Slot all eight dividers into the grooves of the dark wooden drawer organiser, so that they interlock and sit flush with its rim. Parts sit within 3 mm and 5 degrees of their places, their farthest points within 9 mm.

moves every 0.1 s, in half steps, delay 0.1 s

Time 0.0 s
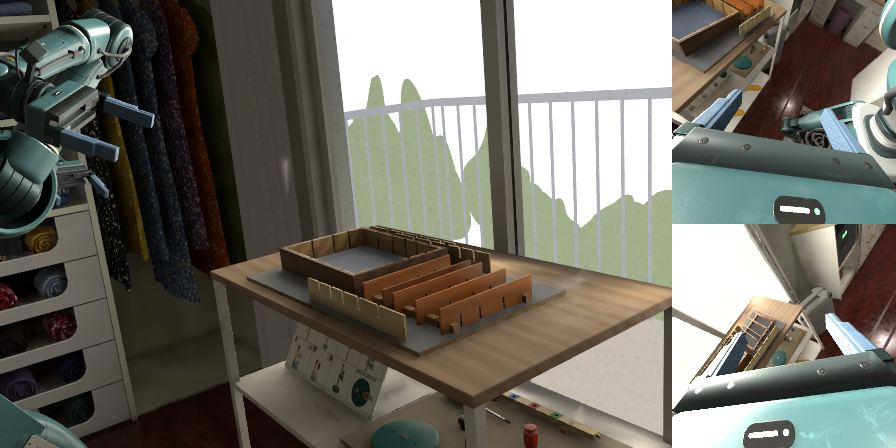C513 R430514477591542495482528406110e399474550 L345554620564550442436493424110e254576643

hold
B501499501
B502496505
B505491510
B507486516
B510482521
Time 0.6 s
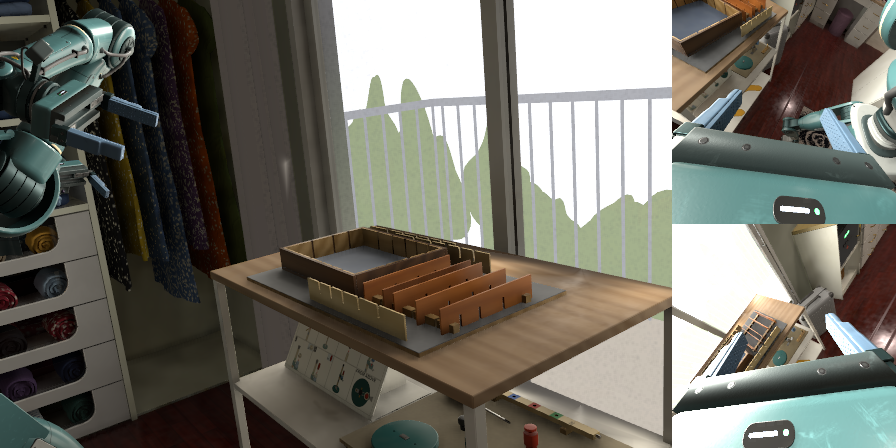C513 R432514479591542497484528405110e401474551 L346554620565550443437494423110e254576642

B512479526
B514476530
B516472534
B518469537
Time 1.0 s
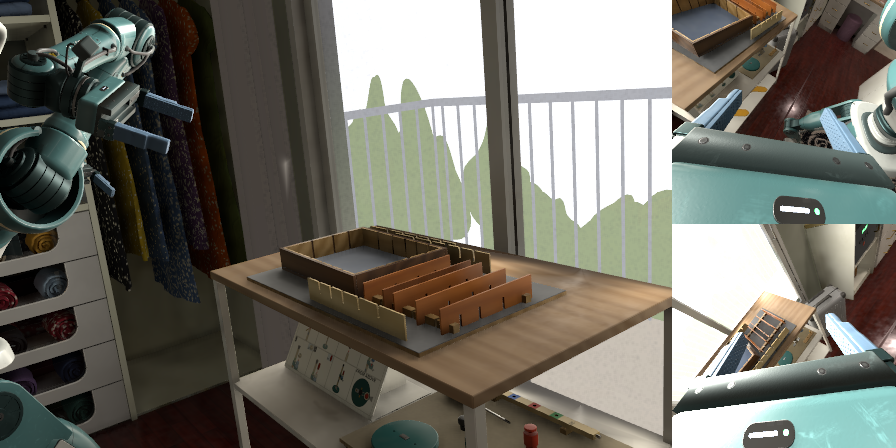C513 R446514487591542503490528404110e409474557 L350554622569550447442493419110e257576638

B519466540
B521464543
B522463545
B522462546
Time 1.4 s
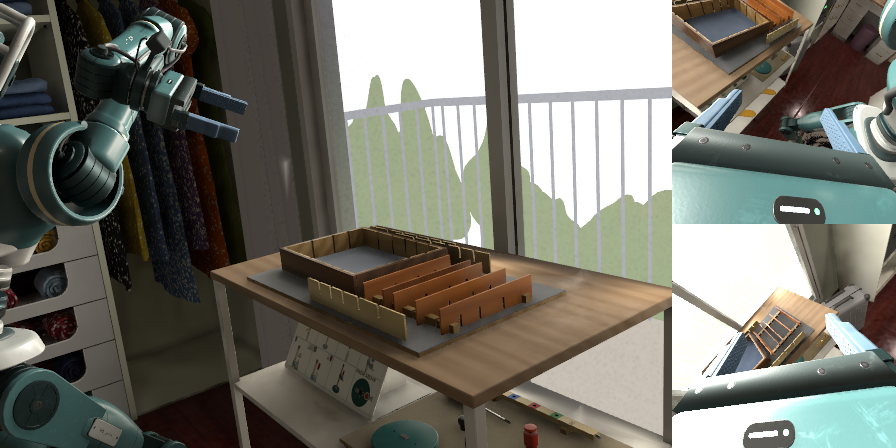C513 R467514502590542514501528404110e422474568 L356554625574550456452494412110e261576630

B522462547
B523462547
B523462546
B522462546
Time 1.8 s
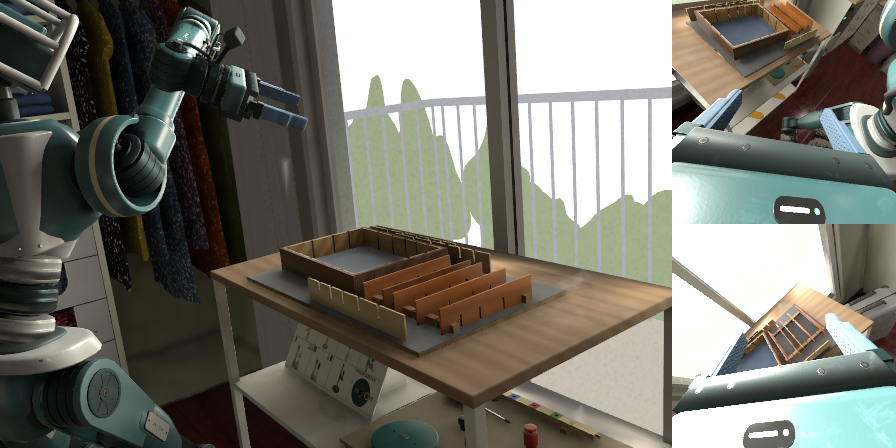C513 R489514523587542526514528405110e436474582 L362554630580550466464494407110e268576622

B521464543
B520466541
B518468539
B516471536
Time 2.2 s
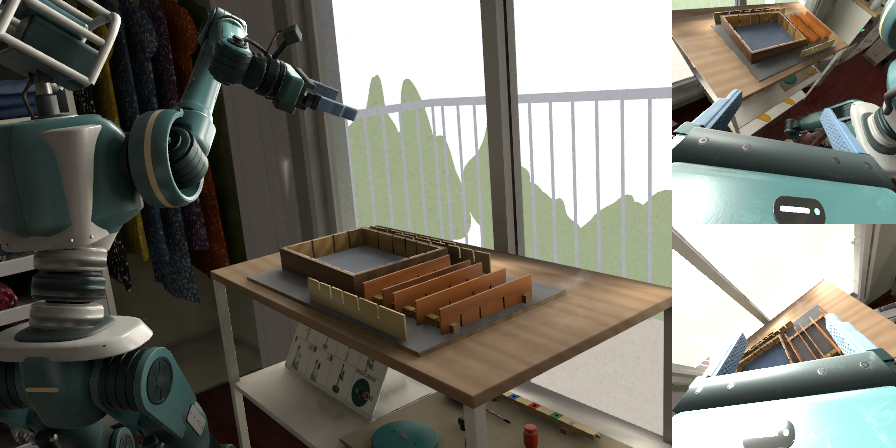C513 R507514546583542536526528408110e447474598 L367554636583550477477493403110e275576616

B515474531
B513478526
B510482522
B508486518
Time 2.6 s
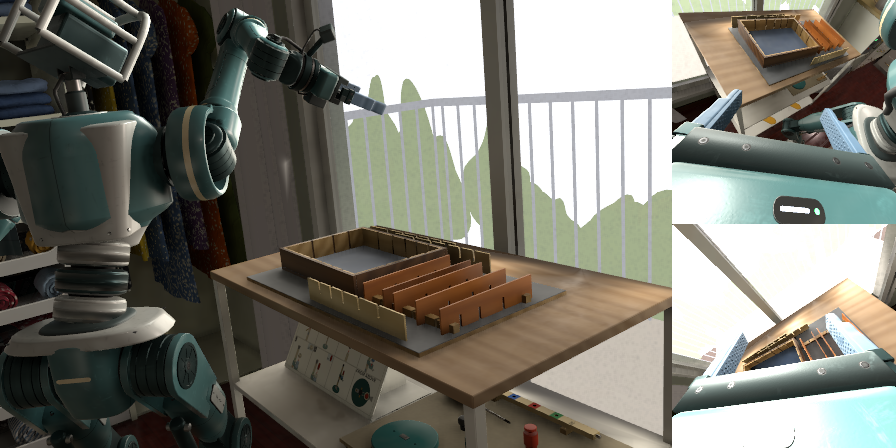C513 R518514564579542544535528410110e453474609 L371554640585550484486493401110e281576612

B505490512
B503494507
hold
hold
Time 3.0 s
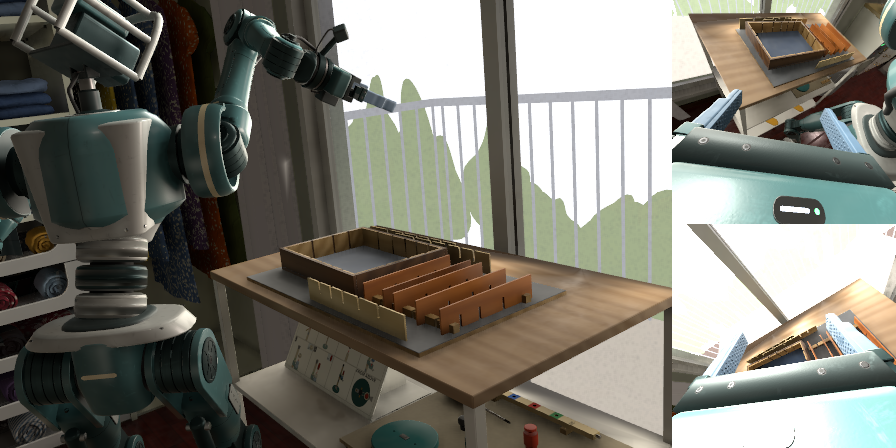C513 R522514571577542547538528412110e455474614 L372554642586550488490493401110e283576610

hold
hold
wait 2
R500502500498500501500
R500504500495500504500
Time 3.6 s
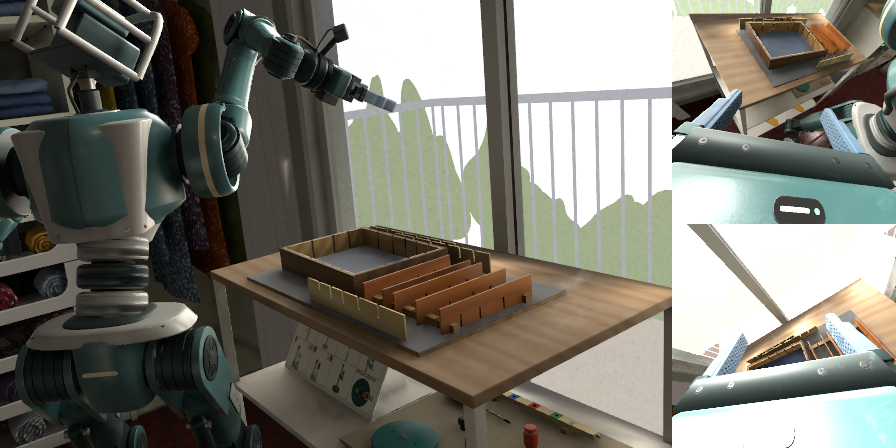C513 R522514571577542547539528412110e455474614 L372554642586550488490493401110e283576610

R500508500492500506500
R500512500490498507500
R499518498487498510500
R498520496482498513500
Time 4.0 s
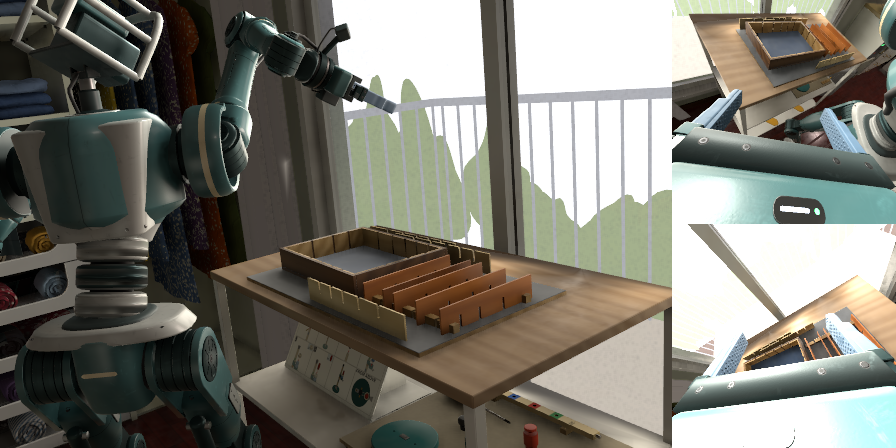C513 R522516571576547545538524411110e456476616 L372554642586550488490493401110e283576610

R496524495477500517500
R497526493473500519500e516534526
R495528489472500521500e521538526
R493528484469500523500e521540526
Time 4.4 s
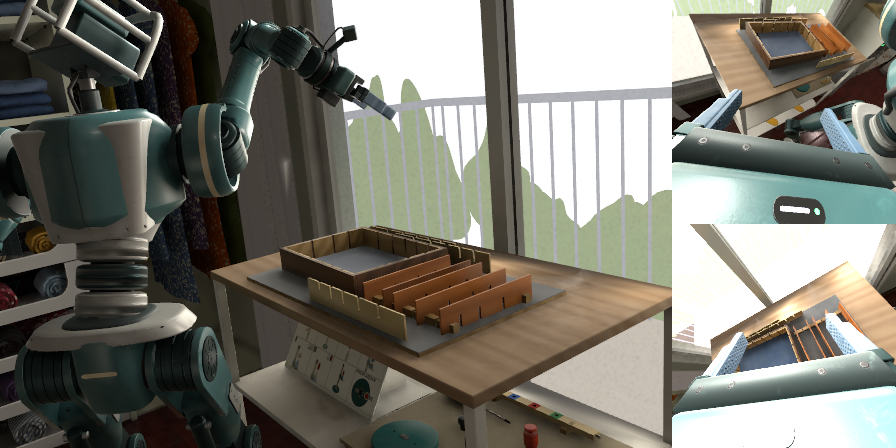C513 R521520570569562537536514408110e458481620 L372554642586550488490493401110e283576610

R490526478465502525500e519544527
R488526475461502526500e520548528
R486524469458504528500e520556528
R485518463454506530500e521560528
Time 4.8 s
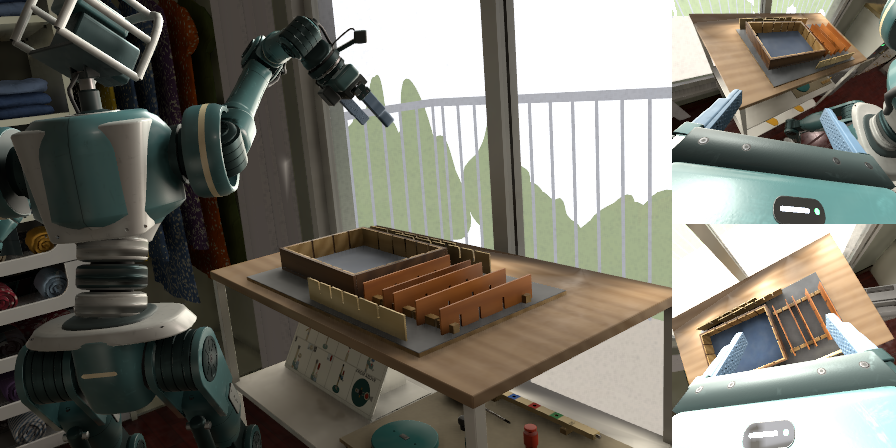C513 R519526566557580519534497406110e462490626 L372554642586550488490493401110e283576610

R481510458449508532500e524566524
R478502453445510534500e524570524
R475492450443514535500e525576521
R473480451441516534500e526578514
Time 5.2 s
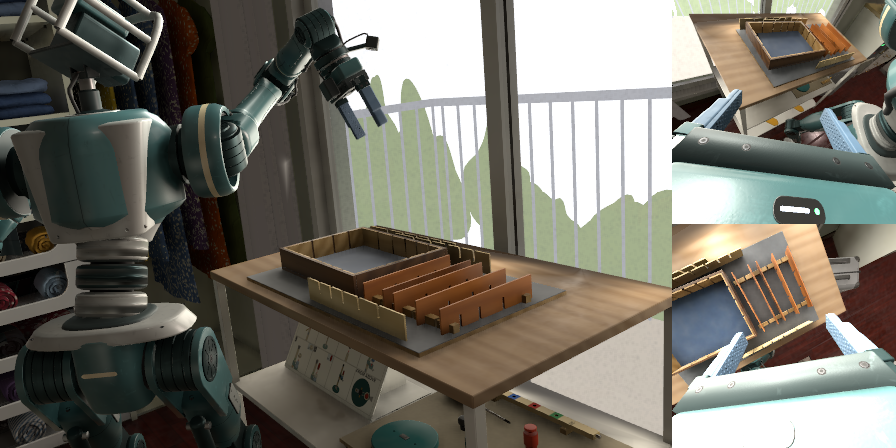C513 R516529558538591484533471410110e467503631 L372554642586550488490493401110e283576610

R472464453436518534500e526586513
R472450458434520534500e530586504
R473434464430522534500
R473420475427524533500
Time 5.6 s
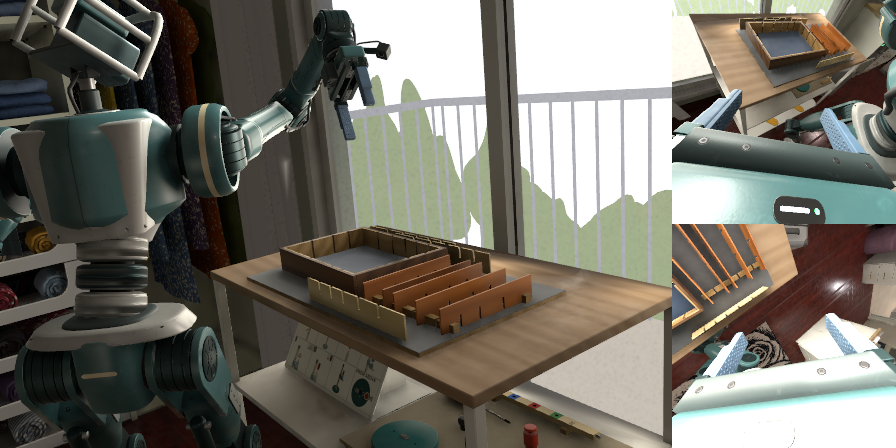C513 R510522548512580441533441426110e472520634 L372554642586550488490493401110e283576610

R474408492423528533500
R477398513420530532500
R483390534419532530500
R489386558416532527500
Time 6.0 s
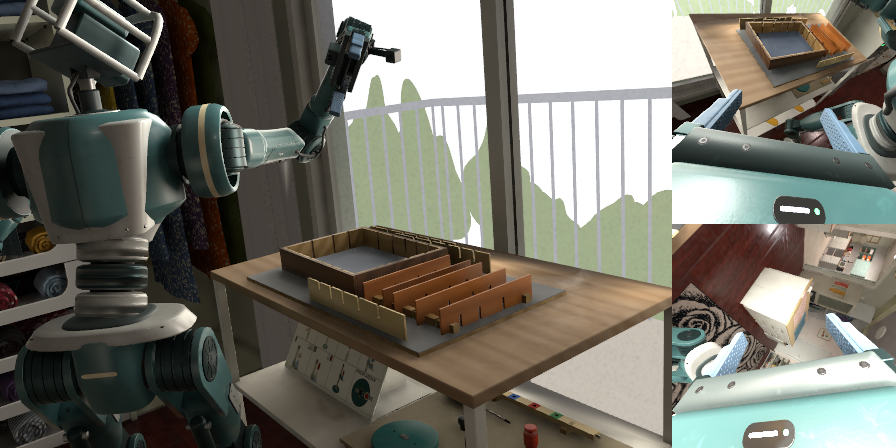C513 R505504546482536408539417460110e479539631 L372554642586550488490493401110e283576610

R494390584413534526500
R502400611410536525500
R512414637410538524500
R524434658409540522500
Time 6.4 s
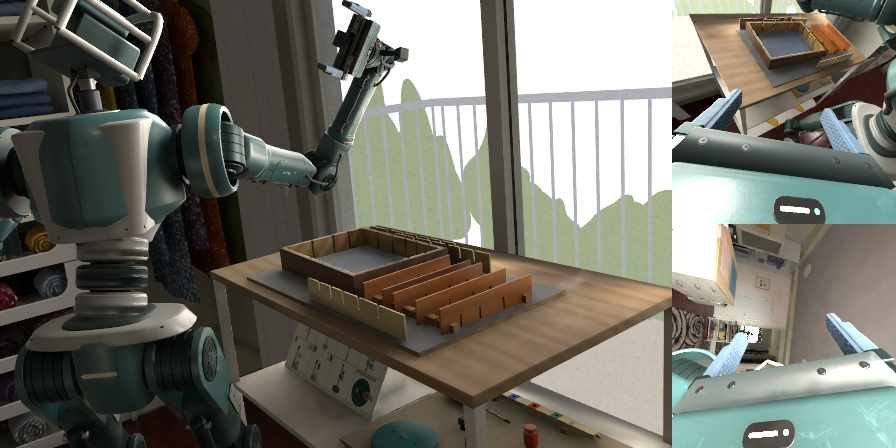C513 R504481563459472413550414504110e485558621 L372554642586550488490493401110e283576610

R533460678405540519500e528566426
R545490690405542517500e526558422
R557524696406542515500e528550417
R566560698405544513500e530542412
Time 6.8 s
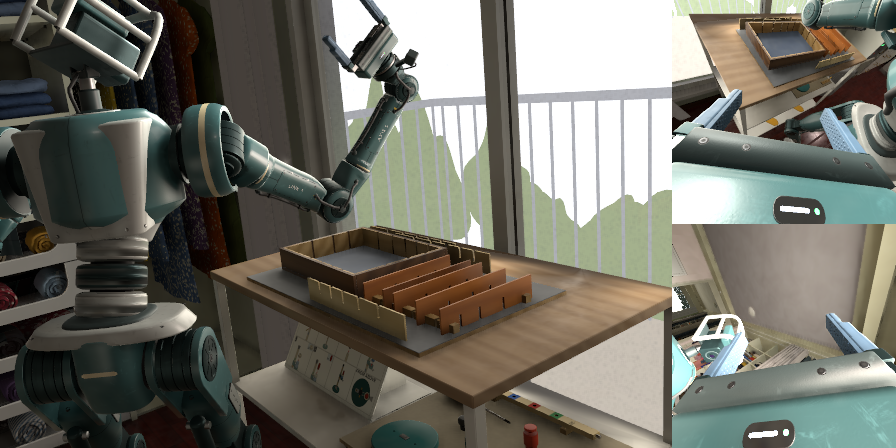C513 R510472599448422464567437539110e491572606 L372554642586550488490493401110e283576610

R573598700400544508500e529532410
R565628705396538499500e530514421
R532640710393524492500e531494446
R487636704396506484500e528474480
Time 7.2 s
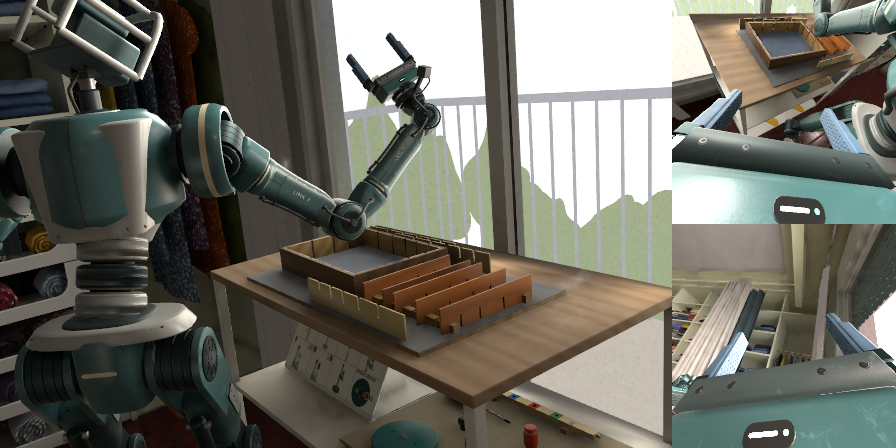C513 R524491641452421539583473549110e498578589 L372554642586550488490493401110e283576610

R458626682404498482500e527462505
R456628654408498481500e524456513
R468636627411504479500e524456513
R482630596419510477500e523456512
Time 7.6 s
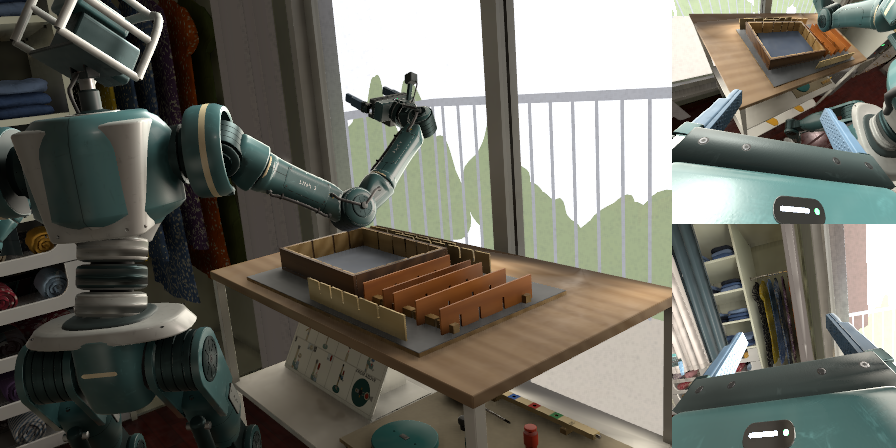C513 R518519679446472579582501557110e503571588 L372554642586550488490493401110e283576610

R487610568431510474500
R483574541450504472500
R473542523466496469500e521450503
R467522510477490469500e522448501
